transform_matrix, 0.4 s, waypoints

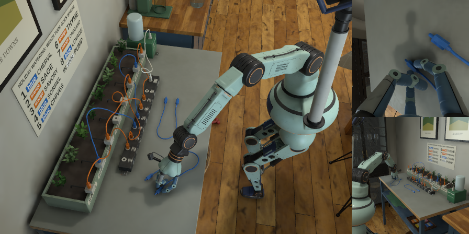R 510 591 843, 32 50 -81, -45 -67 -59, 25, tips 0 26 109, 15 9 146, -15 9 147. Base. Camera 337 1204 2072, 11 -63 -77, -98 -18 1
matrix: 0.835 -0.450 0.316 0.510 -0.550 -0.673 0.496 0.591 -0.010 -0.588 -0.809 0.843; gripper: 0.025; thumb: 0.000 0.026 0.109; index: 0.015 0.009 0.146; middle: -0.015 0.009 0.147
base: 0.000 0.000 0.000

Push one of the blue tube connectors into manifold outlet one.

matrix: 0.835 -0.449 0.317 0.509 -0.550 -0.672 0.496 0.591 -0.010 -0.588 -0.809 0.836; middle: -0.015 0.009 0.146
